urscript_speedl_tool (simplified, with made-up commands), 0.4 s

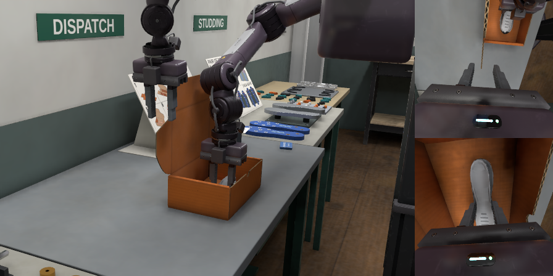R 55 445 1142, 0 100 0, 91 0 -40, 35. L -93 229 1025, 5 99 10, 91 0 -40, 40. Base. Camera 477, 1 27 96, 100 -4 0

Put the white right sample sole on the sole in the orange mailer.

right: speedl(in_tool([0.001, 0.000, -0.014, 0.00, 0.00, 0.00]), a=5)
right: rq_move(128)
left: speedl(in_tool([0.000, 0.000, 0.000, 0.00, 0.00, 0.00]), a=5)
left: rq_move(162)
set_base([0.000, 0.000, 0.000])
